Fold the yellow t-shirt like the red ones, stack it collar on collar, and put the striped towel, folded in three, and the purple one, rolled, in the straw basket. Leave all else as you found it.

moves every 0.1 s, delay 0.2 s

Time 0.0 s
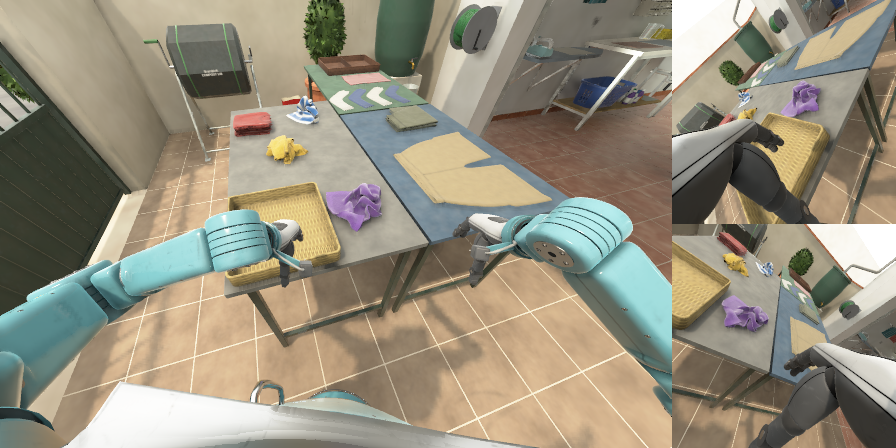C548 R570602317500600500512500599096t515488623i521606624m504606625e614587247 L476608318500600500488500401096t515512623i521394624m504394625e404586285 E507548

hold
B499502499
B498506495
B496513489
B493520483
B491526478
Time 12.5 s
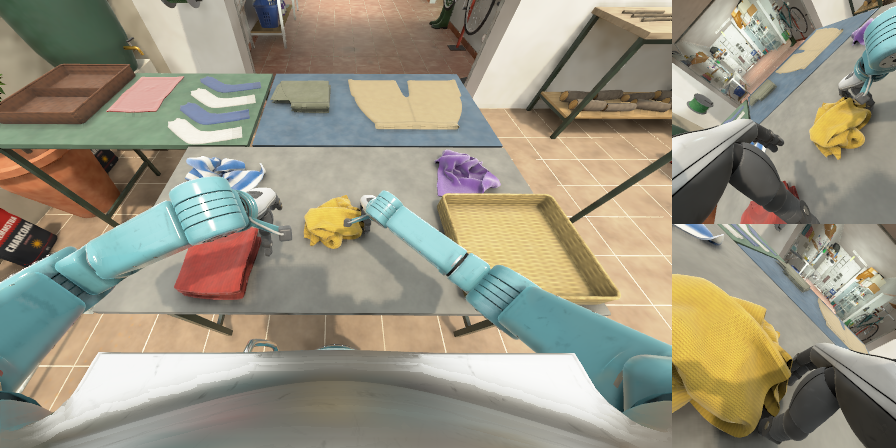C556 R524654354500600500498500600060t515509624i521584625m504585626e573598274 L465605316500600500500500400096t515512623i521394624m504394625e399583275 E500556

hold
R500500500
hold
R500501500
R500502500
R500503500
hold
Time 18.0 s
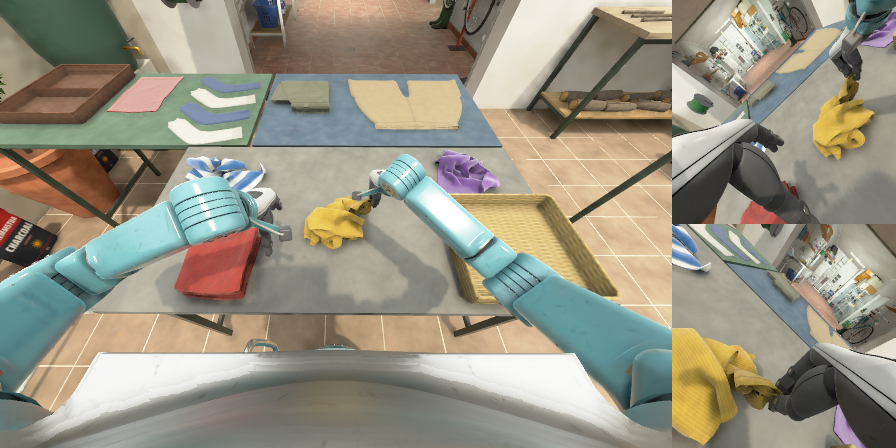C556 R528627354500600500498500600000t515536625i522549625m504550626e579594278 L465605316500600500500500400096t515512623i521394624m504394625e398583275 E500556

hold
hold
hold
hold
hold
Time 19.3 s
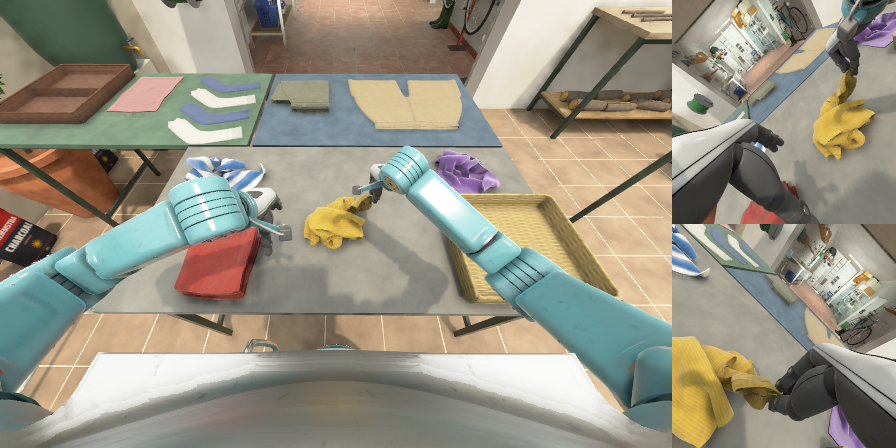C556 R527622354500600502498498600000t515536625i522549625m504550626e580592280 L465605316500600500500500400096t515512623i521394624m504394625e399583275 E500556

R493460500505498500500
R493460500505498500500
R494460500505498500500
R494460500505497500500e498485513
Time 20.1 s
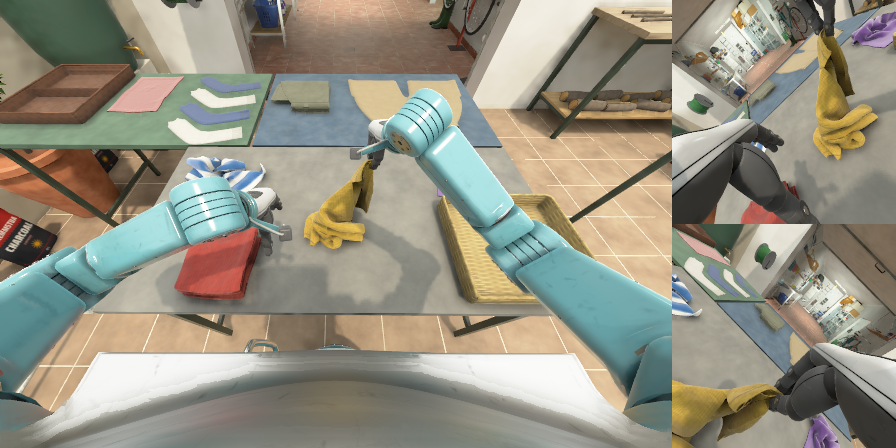C556 R522590355499599516492484598000t515536625i522549625m504550626e578583289 L465605316500600500500500400096t515512623i521394624m504394625e398583275 E500556

R496461499508495502500
R497460499509494503500
R497460500509493503500
R497460500510493503500
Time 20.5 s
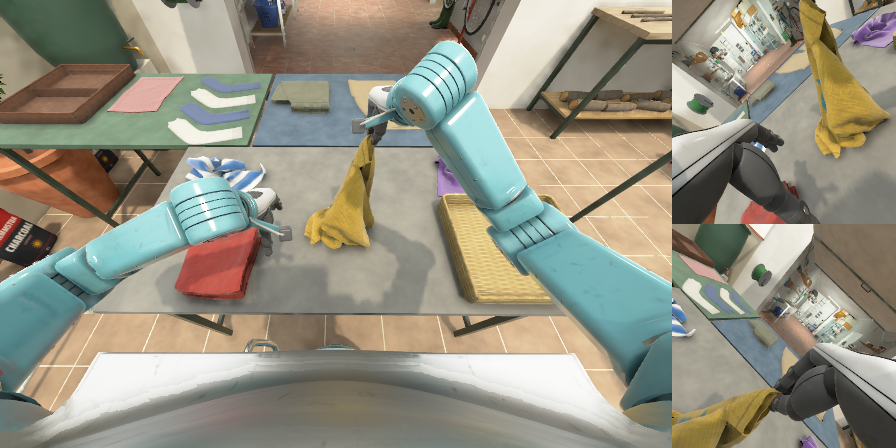C556 R520573355496596526487474596000t515536625i522549625m504550626e577577293 L465605316500600500500500400096t515512623i521394624m504394625e398583275 E500556

R497460500510493503500
R497461500510492503500
R497460500510492503500
R498460500510493503500
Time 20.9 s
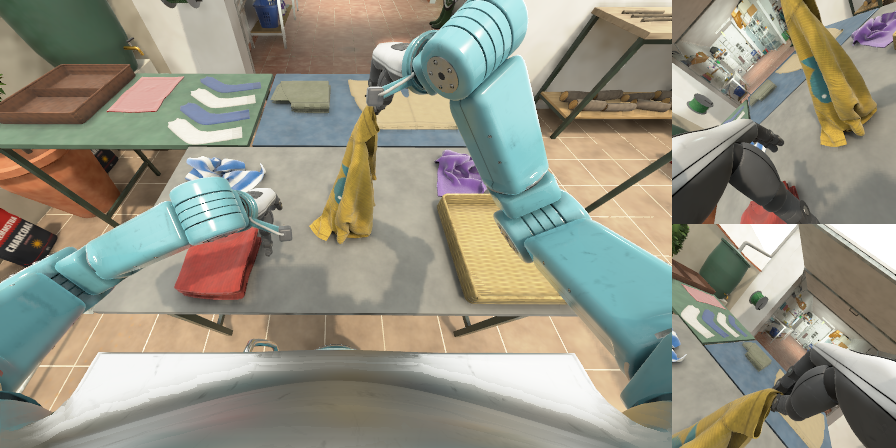C556 R519555355488592539479460589000t515536625i522549625m504550626e578572296 L465605316500600500500500400096t515512623i521394624m504394625e398583275 E500556

R498461499510493503500
R497462499510493503500
R497465500509494502500
R498470500508495502500
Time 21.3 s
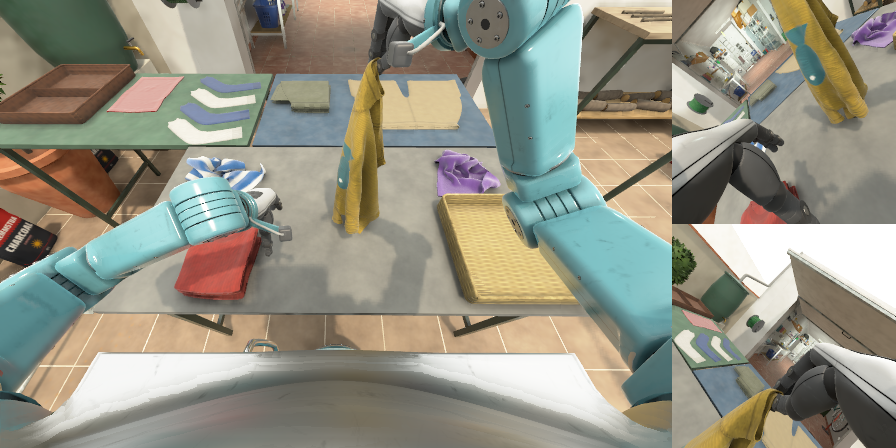C556 R517538356480584550471446579000t515536625i522549625m504550626e579567298 L465605316500600500500500400096t515512623i521394624m504394625e398583275 E500556

R499479500506496502500
R499487500503497501500
R500494501
hold
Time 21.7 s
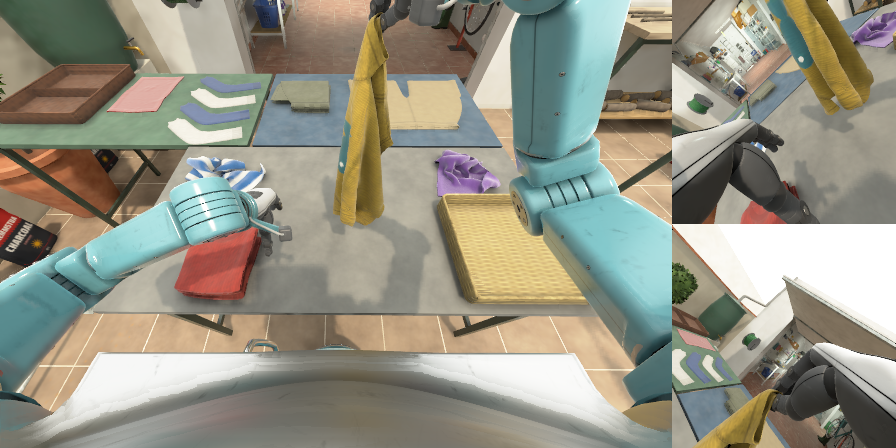C556 R516525356473578557467437570000t515536625i522549625m504550626e579562300 L465605316500600500500500400096t515512623i521394624m504394625e399583275 E500556

R500500500501500501500
hold
hold
hold
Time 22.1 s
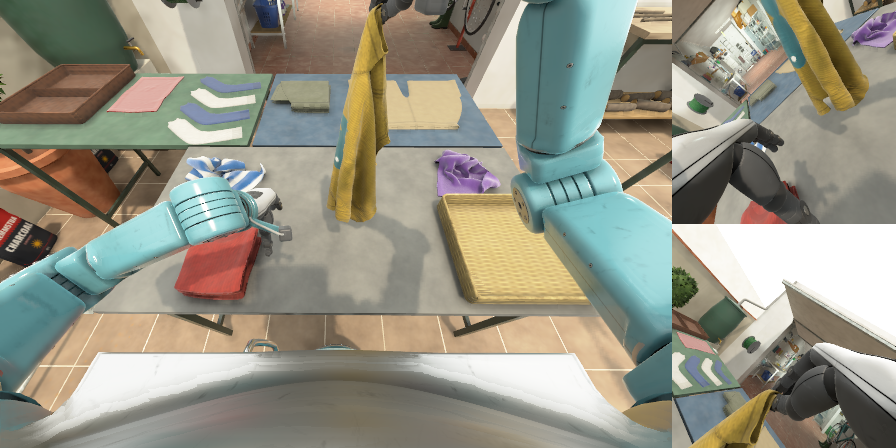C556 R516524356472577558467436569000t515536625i522549625m504550626e579562300 L465605316500600500500500400096t515512623i521394624m504394625e399583275 E500556

hold
hold
hold
hold
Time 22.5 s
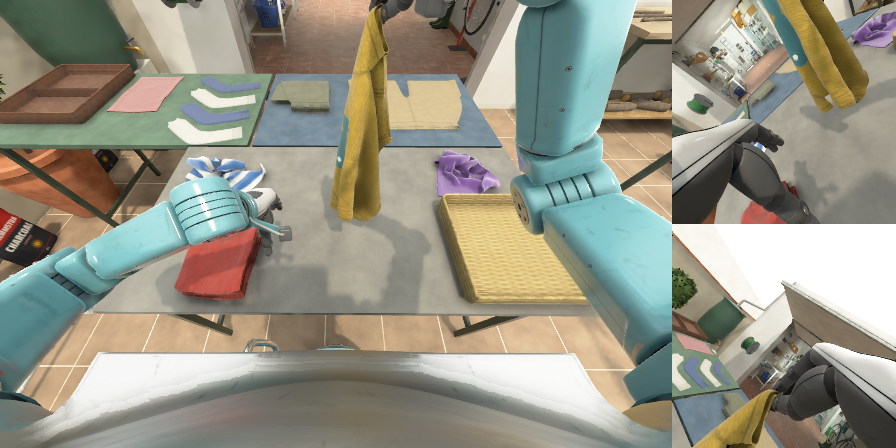C556 R516524356472576558467435569000t515536625i522549625m504550626e579562300 L465605316500600500500500400096t515512623i521394624m504394625e398583275 E500556

hold
hold
hold
hold
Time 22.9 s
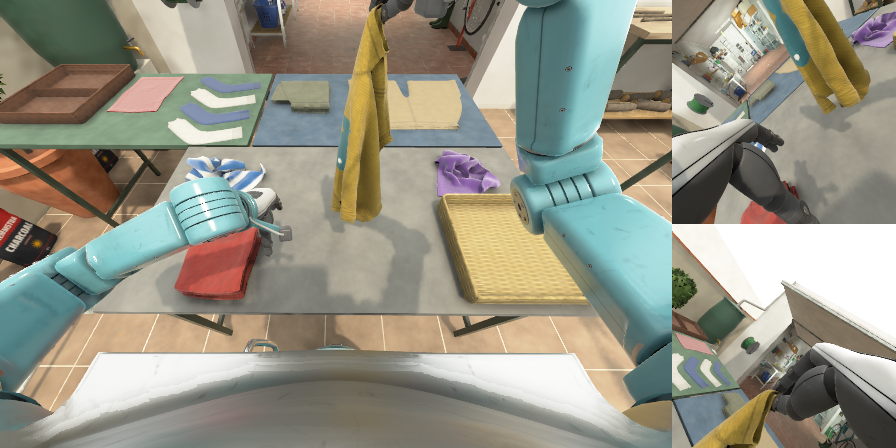C556 R516524356472576558467435569000t515536625i522549625m504550626e579562300 L465605316500600500500500400096t515512623i521394624m504394625e398583275 E500556

hold
hold
hold
hold
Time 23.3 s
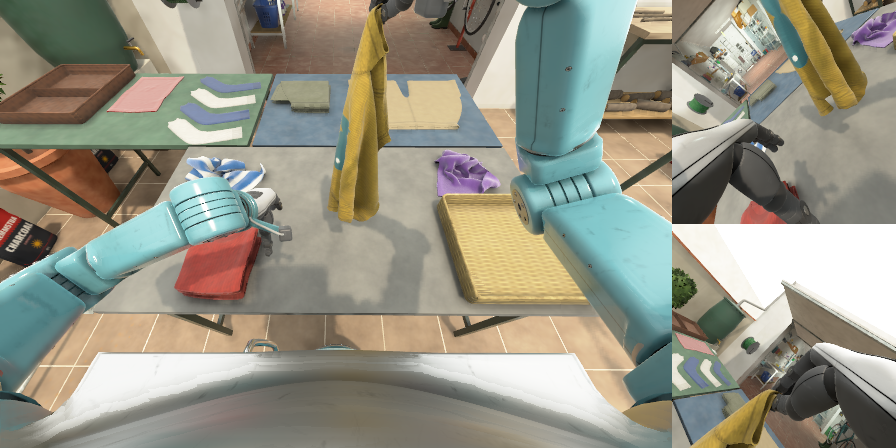C556 R516524356472576558467435569000t515536625i522549625m504550626e579562300 L465605316500600500500500400096t515512623i521394624m504394625e398583275 E500556

hold
hold
hold
hold
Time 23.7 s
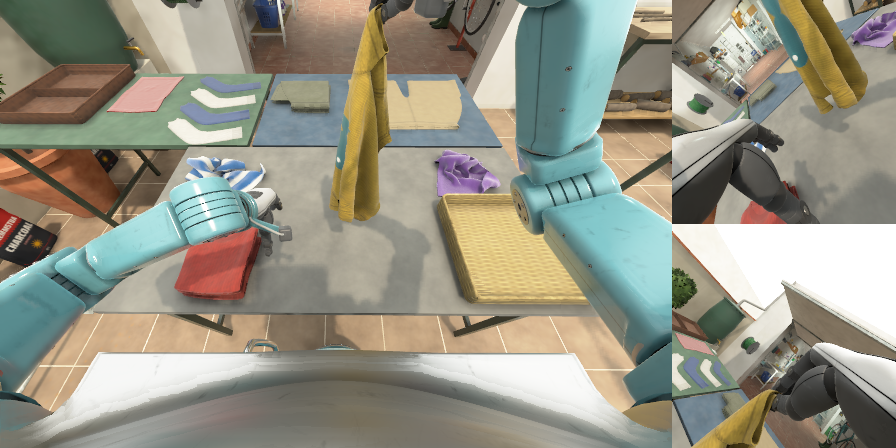C556 R516524356472576558467435569000t515536625i522549625m504550626e579562300 L465605316500600500500500400096t515512623i521394624m504394625e398583275 E500556

hold
hold
hold
hold
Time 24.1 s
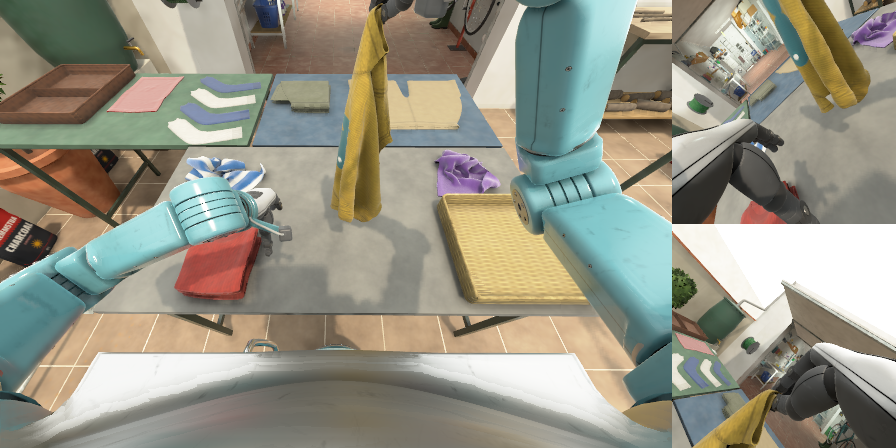C556 R516524356472576558467435569000t515536625i522549625m504550626e579562300 L465605316500600500500500400096t515512623i521394624m504394625e398583275 E500556

hold
hold
hold
hold
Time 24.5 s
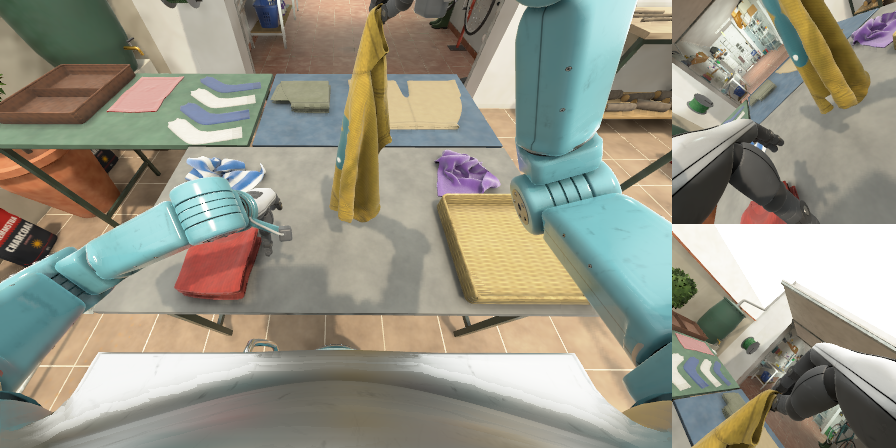C556 R516524356472576558467435569000t515536625i522549625m504550626e579562300 L465605316500600500500500400096t515512623i521394624m504394625e398583275 E500556

hold
hold
hold
hold
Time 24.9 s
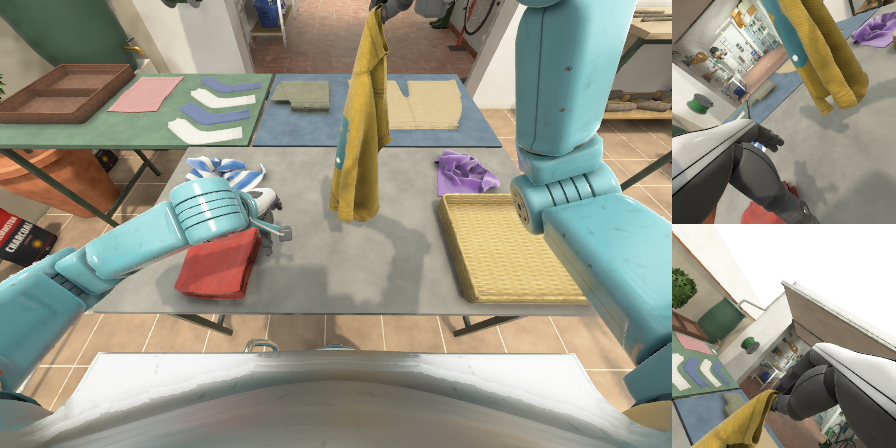C556 R516524356472576558467435569000t515536625i522549625m504550626e579562300 L465605316500600500500500400096t515512623i521394624m504394625e398583275 E500556

hold
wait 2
Lm500501500
R500500500500499499500 Lt500494501i500506501m500506500
R500500499500498499500 L499500501500500499500t500489501i500511501m500512500
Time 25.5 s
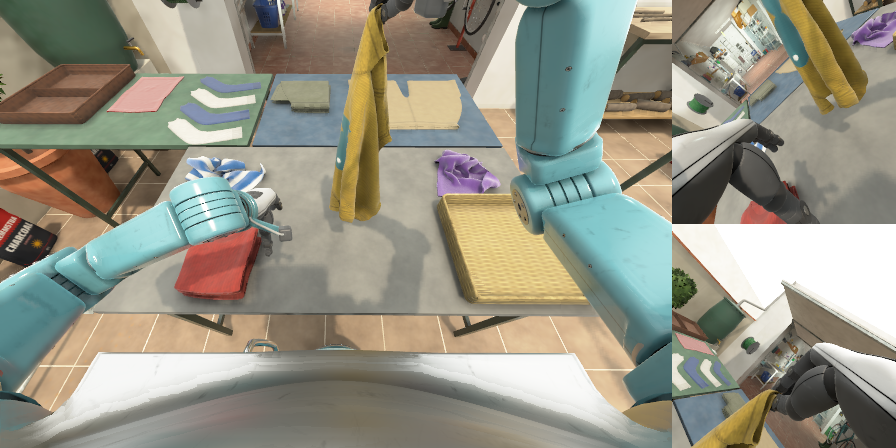C556 R516524356472576558467435569000t515536625i522549625m504550626e579562300 L465605316500600500500500400096t515512623i521394624m504394625e398583275 E500556

R500499499501497499500e506498499 L498500501500500498500t500489501i500512501m500512500
R500499499502495498500 L497500502500500497500t500487500i500512500m500512500
R500499498503493497500 L496499502500501495500t500488500i500511500m500512500
R500500497503492496500 L495499503500501494500t500488500i500511500m500512500
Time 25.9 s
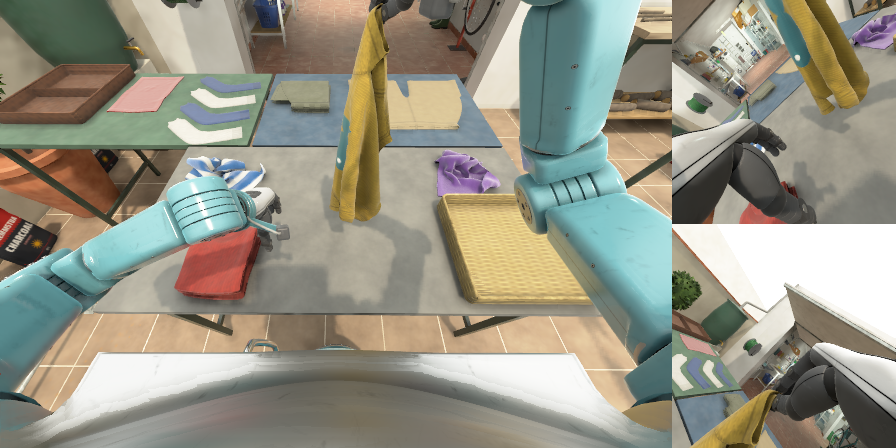C556 R516524356471576558463435567000t515536625i522549625m504550626e580561300 L465605316502600500500500400081t515501624i521406626m504405625e398583274 E500556

R501499497504490496500 L495500503500501494500t500496500i500502500m500501500
R501499497505489495500 L494500504500501493500t500484499i500509500m500504500
R501499497505488494500 L493500505499501492500t500497500i500504500m500504500
R501499496505487494500 L492500505499501491500t500497500m500505500
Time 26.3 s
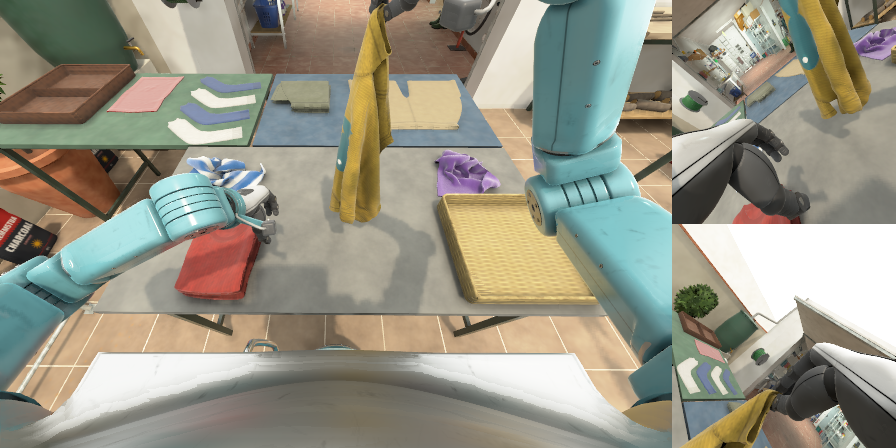C556 R516523355468575558451434558000t515537625i522549625m504550626e583561299 L463605318510599500498500400060t515490624i521416626m504415625e393582270 E500556

R500498496505486494500 L493500505500501491500t500497500i500503500m500502500
R501498497505486494500 L493499505500501491500t500501500i500500499m500502500
R501498497505486494500 L493499505500501491500i500499500m500501500
R501499496506486494500 L492500505500501490500i500499500
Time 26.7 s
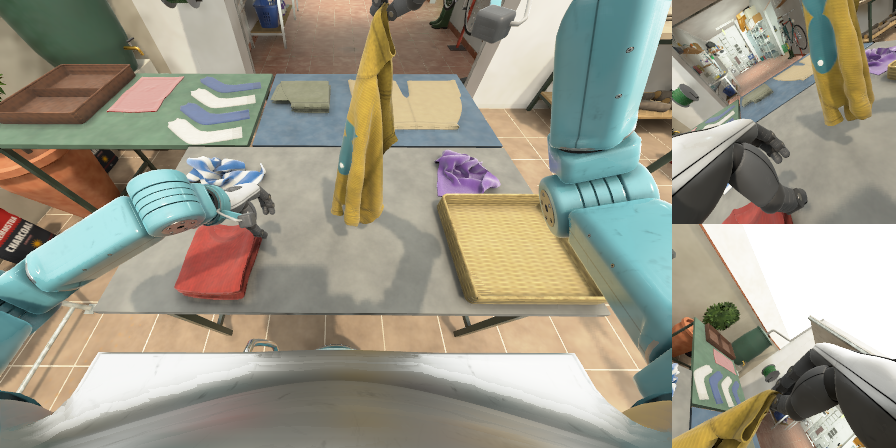C556 R516523353464574557436436542000t515537625i522549625m504549626e587561298 L461605320523597499497499400048t515483624i521422626m504419625e387579264 E500556

R500499496506486494500m501486492 L492500505500501490500
R500499496505486494500 L492500505500501491500
R500499497505486494500 L492500505499501491500
R501499497505486494500 L493500505499501491500
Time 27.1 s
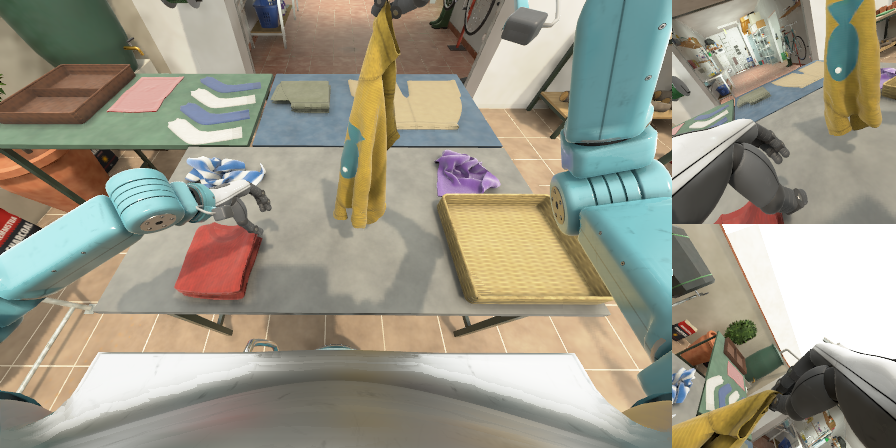C556 R516522351459572555424439522000t515537625i522549625m504549626e590559297 L458604322536593498495500400050t515485624i521421625m504420625e381576258 E500556

R501499496505486494500 L493500505500501491500
R500499496506486494500 L493500505500501491500
R500499496506486495500 L494500504500501491500
R500499496506486497500 L495500505500501491500
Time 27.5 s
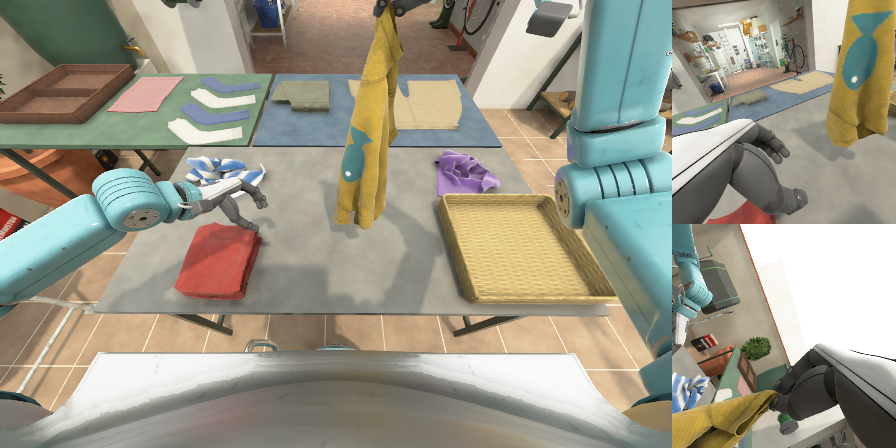C556 R516522350453572552415447498000t515537625i522549625m505549626e590556298 L455604324550587496493499400050t515485624i521421625m504420625e376572252 E500556

R500499496506487498500 L495500505499501492500
R500499496507487499500 L496500505499501492500
R500499495507486500500 L497500505499501492500
R499500495506487501500 L497500505499501492500
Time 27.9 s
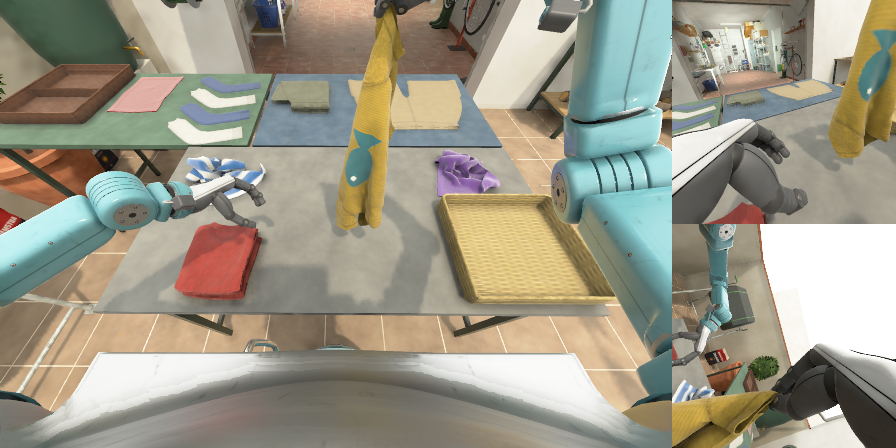C556 R516521348447569549416450479000t515537625i522548625m505548626e588555299 L454604326559581495492500400050t515485624i521421625m504420625e374570250 E500556

R500500497504492501500
L499500501500500498500
R500500500
hold
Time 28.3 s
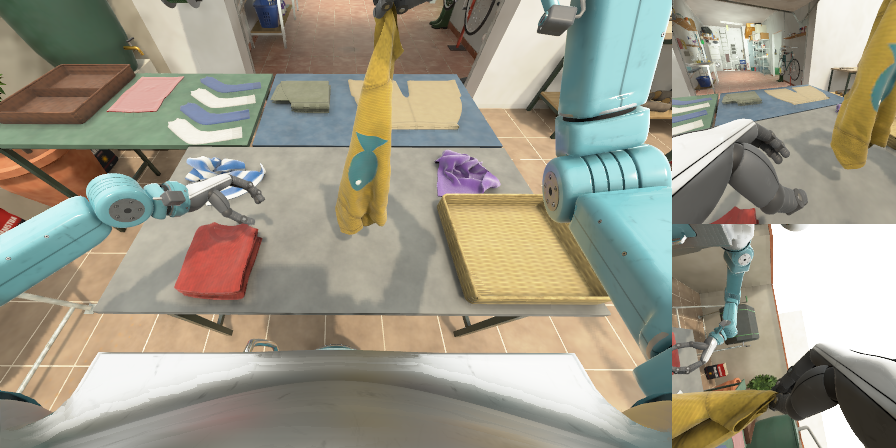C556 R515521346439565546421452463000t515537625i522548625m505548626e586556300 L453604327565575493491499400050t515485624i521421625m504420625e374569249 E500556

hold
R500500498503494501500 L500500502499501497500
R500500495506488502500 L500500505499501494500
R499500495507486503500 L499500506499501492500
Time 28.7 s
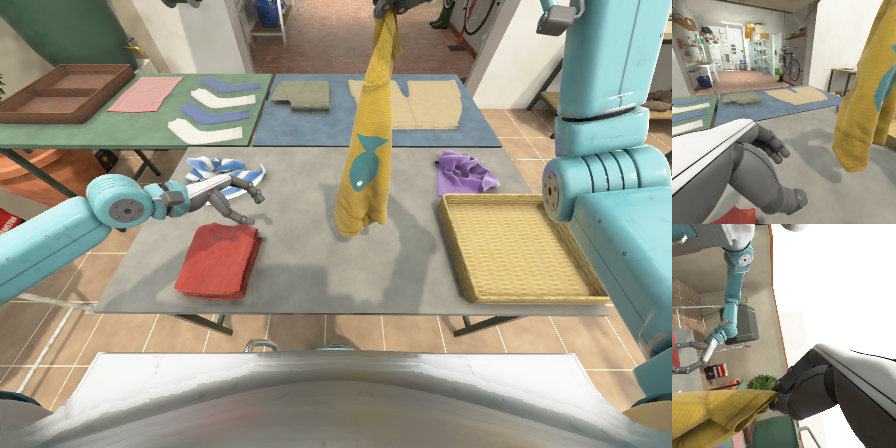C556 R515521346437564545422452460000t515537625i522548625m505548626e585556300 L453604328567574493490499401050t515485624i521421625m504420625e374569249 E500556

R499500495507486504500 L499500505499501492500
R499500495507486504500 L499500505499501492500
R499500495507486503500 L499500505499501492500
R499499495507486503500 L499500506499501492500
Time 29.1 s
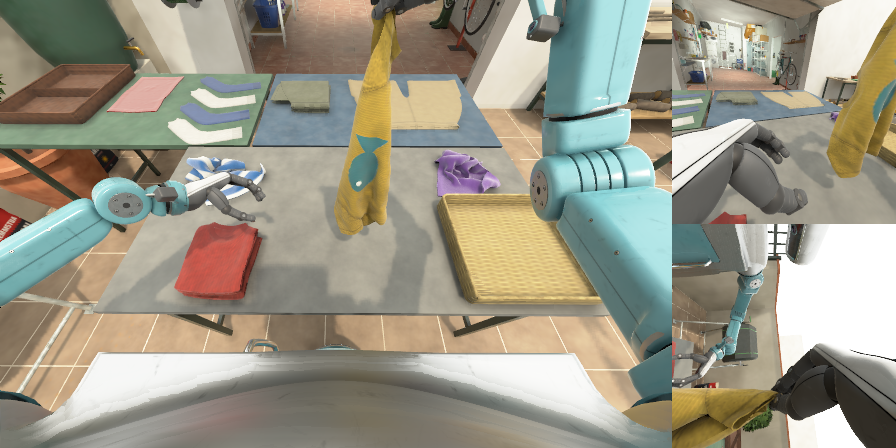C556 R515521344427557538433453442000t515537625i522548625m505548626e583557301 L453603330574567491489499401050t515485624i521421625m504420625e374570249 E500556

R499499495507486503500 L499500506499502492500
R499500495507486503500 L499500505499502492500e504507502
R499500496507486503500 L500500505499501492500
R499500496507486503500e493490504 L500500505499501492500
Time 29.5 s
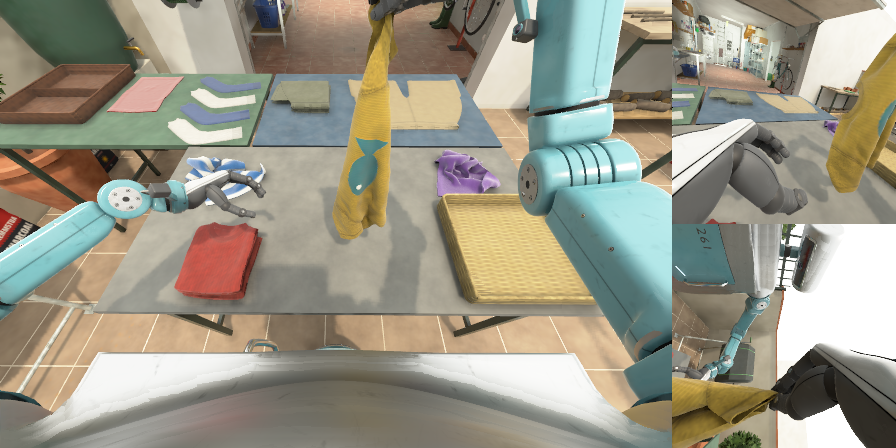C556 R514520341418549528449457425000t515537625i522548625m505548626e578555302 L453603332581557488486499401050t515485624i521421625m504420625e376574249 E500556

R499500495507486503500e497487503 L499501505499501492500
R499500495507486503500e498485503 L499501505499501493500
R498499495507486503500e497484503 L500500505499501493500
R498499496507486503500e495483503 L500500505499501492500
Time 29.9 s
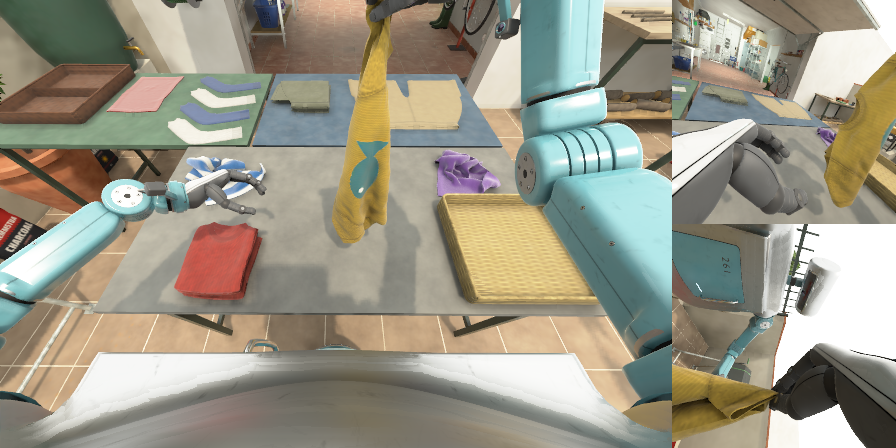C556 R513520339411543515468464412000t515538625i522548625m505548626e575552304 L453603334587547486484499401050t515485624i521421625m504420625e379578250 E500556

R498499496507486503500e493482503 L499500506499501492500
R498500496507487503500e493482503 L499500505499502492500
R498500496507488503500e493483502 L500500504499502493500
R499500497506489502500e493483501 L500500504499501494500
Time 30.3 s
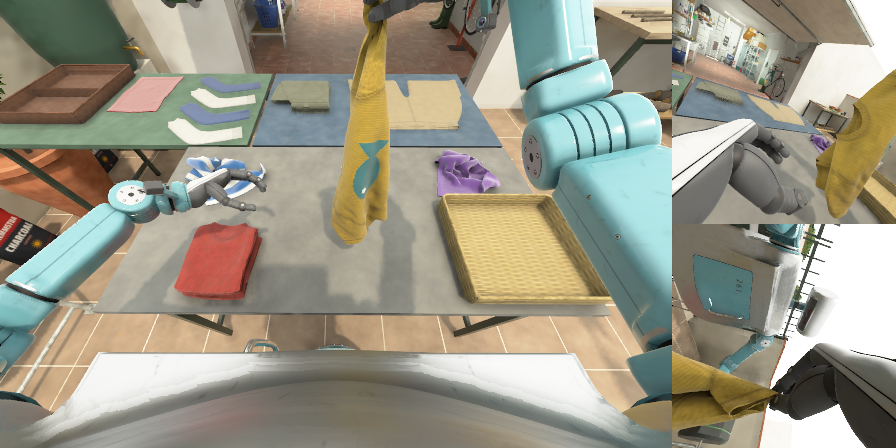C556 R512520336407538500489472405000t515538625i522548625m505548626e573544305 L453602336591537484482500402050t515485624i521421625m504420625e383582251 E500556

R499499497505491502500e495483502 L500500503499500495500
R498499497504492501500e498483499 L500500503499500496500
R499500498503494501500e503481499 L500501502500501497500
R500500499502496501500e505484498 L500500501500501498500
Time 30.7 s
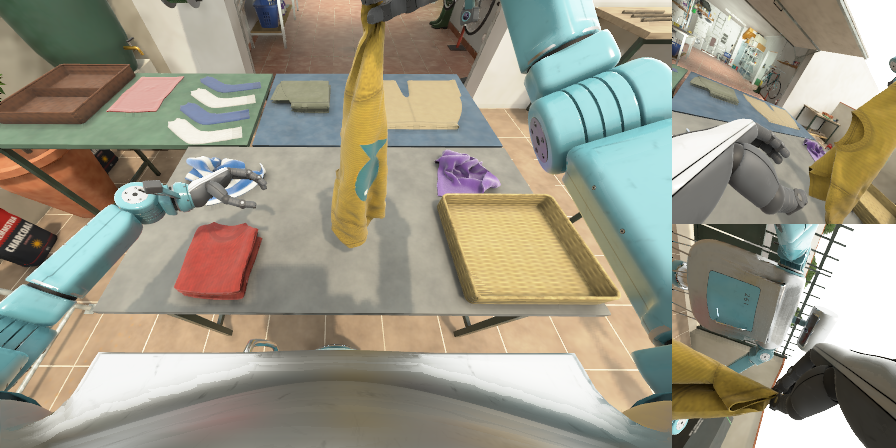C556 R512519334407535489504480402000t515538625i522548625m505548625e571537306 L453602338594529482481500402050t515485624i521421625m504420625e386586253 E500556

R501500500501498501500 L500500501
hold
hold
hold
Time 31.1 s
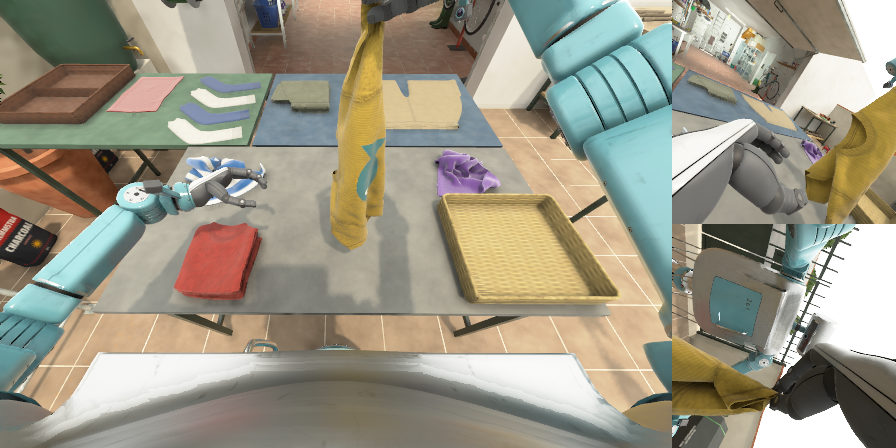C556 R512519334407534485510483402000t515538625i522548625m505548625e572531306 L453601338595526481480500402050t515485624i521421625m504420625e387587253 E500556

hold
hold
hold
hold
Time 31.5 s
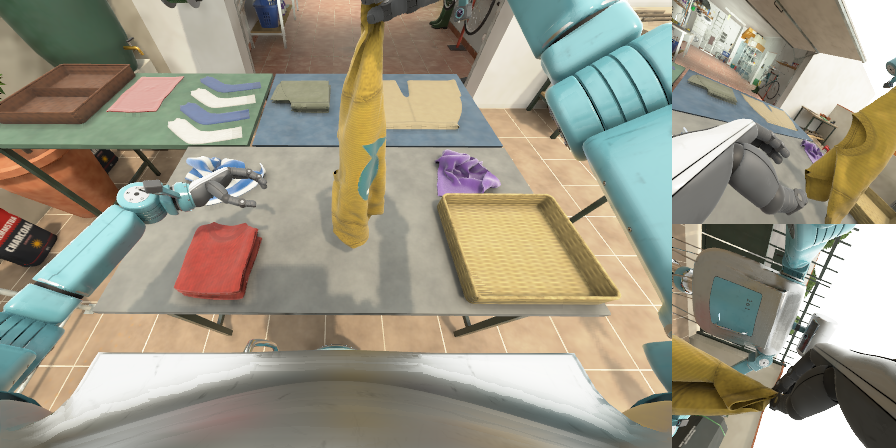C556 R512519334407534485510483402000t515538625i522548625m505548625e572531306 L453601338595526481480500402050t515485624i521421625m504420625e387587253 E500556

hold
hold
hold
hold
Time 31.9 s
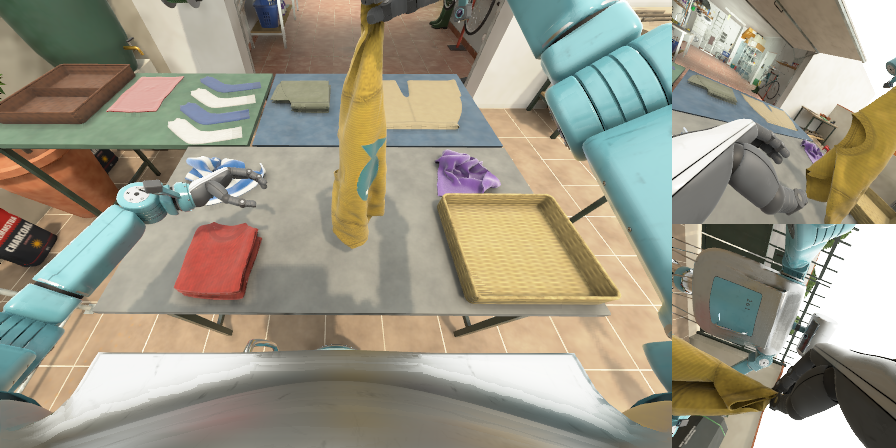C556 R512519334407534485510483402000t515538625i522548625m505548625e572531306 L453601338595526481480500402050t515485624i521421625m504420625e387587253 E500556

hold
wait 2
L501500500500500499500
R499499499500499500500e501497498 L502500500500501499500
R499499497 L502500500500503499500
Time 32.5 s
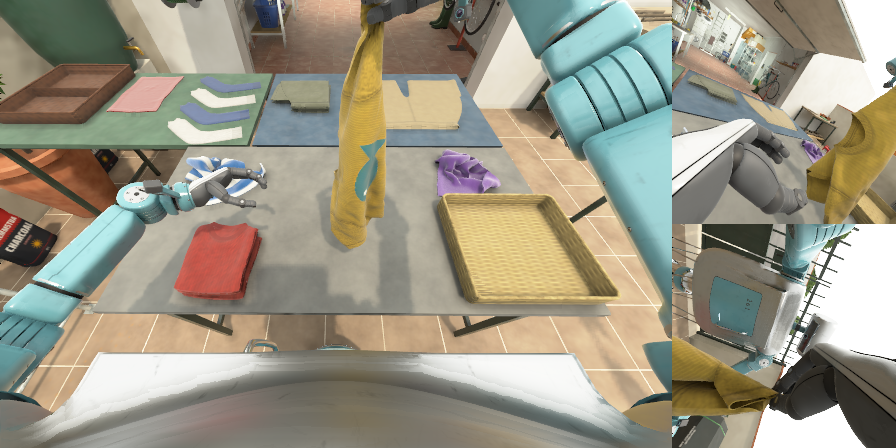C556 R511519334407534485510483402000t515538625i522548625m505548625e572531306 L453601338595526481480500402050t515485624i521421625m504420625e387587253 E500556

R498499496500499500500 L503499499499505499500
R498499494500498500500 L505499499499506499500
R497498493500498500500 L507499500499507499500
R497498492500497500500 L508499499499508499500
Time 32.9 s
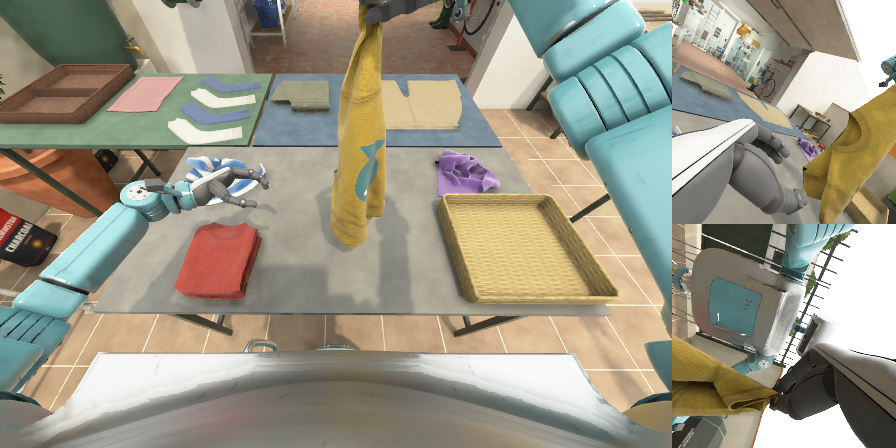C556 R511519333407534484511482402000t515538625i522548625m505548625e572531306 L454601338594525476475500403050t515485624i521421625m504420625e389587255 E500556

R496498491500497500500 L508498499499510498500
R495497490500497500500 L509499499499511498500
R495497489500497500500 L510499499498512498500
R495497488500496500500 L511498498498512498500
